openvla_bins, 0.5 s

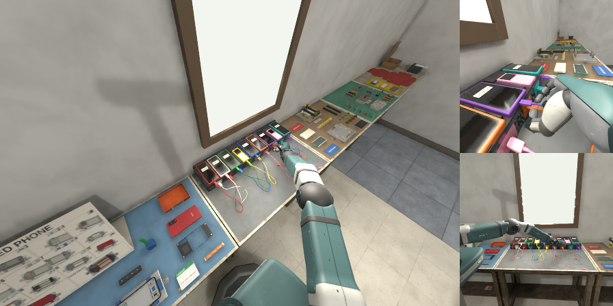R 311 -38 1036, -42 2 91, 79 -48 37, 8, tips 18 31 106, 18 63 108, 6 44 75. Base. Head 52 50. Camera 825, 0 -64 -77

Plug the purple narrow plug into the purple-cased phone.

128 128 128 128 128 128 1 128 130 128 128 123 128 128 128 127 128 128 128 128 128
